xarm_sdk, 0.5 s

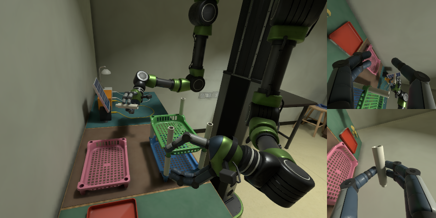R 541 -106 231, 64 77 3, 7 -10 99, 14, tips 0 -17 144, 12 14 146, -12 15 146. L 564 306 261, 73 -59 -35, 9 -42 90, 45, tips 0 31 145, 12 -31 146, -12 -31 146. Base. Camera 752 547 538, -48 -77 -42, -87 50 7
right.set_servo_cartesian([540.9, -105.6, 230.9, 88.1, -7.0, 140.2])
right.set_gripper_position(95)
right.move_thumb(0.0, -16.5, 144.1)
right.move_index(11.5, 14.0, 145.9)
right.move_middle(-11.5, 15.2, 146.2)
left.set_servo_cartesian([563.7, 306.5, 260.9, 111.1, -14.4, 45.2])
left.set_gripper_position(304)
left.move_thumb(0.0, 31.5, 145.3)
left.move_index(11.5, -30.7, 146.4)
left.move_middle(-11.5, -30.5, 146.3)
base.move(0.0, 0.0, 0.0)

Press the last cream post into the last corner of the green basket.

right.set_servo_cartesian([522.9, -106.3, 264.6, 77.3, -29.2, 135.5])
right.set_gripper_position(0)
right.move_thumb(0.0, 6.6, 133.1)
right.move_index(11.5, -5.8, 136.2)
right.move_middle(-11.5, -5.1, 137.7)
left.set_servo_cartesian([563.7, 306.6, 260.9, 111.1, -14.4, 45.2])
left.set_gripper_position(305)
left.move_thumb(0.0, 31.7, 145.3)
left.move_index(11.5, -30.5, 146.3)
left.move_middle(-11.5, -30.3, 146.2)
base.move(0.1, 0.0, 0.0)
